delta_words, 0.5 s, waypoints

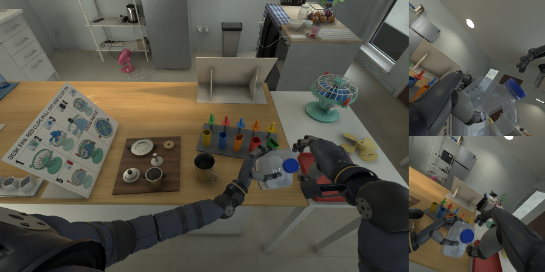R 249 432 295, -8 92 38, 6 -38 92, 58, tips 15 10 124, 23 83 125, 6 84 125, -10 40 66, -21 39 60. L 232 545 377, 98 -2 20, 19 43 -88, 61, tips 9 -7 124, 19 -83 125, 4 -84 125, -13 -84 121, -28 -84 109. Base. Head 22 48. Camera 1621, 0 74 67, 100 0 0

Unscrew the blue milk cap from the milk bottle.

R left 1 down 11 away 5 tipnear 2 cw 40 tipleft 15t500500500i500500500r500500500l501500500 L up 3 near 1 tipaway 0 close 15t507450487i500525495m502515497r501505499l500503500 B500500500
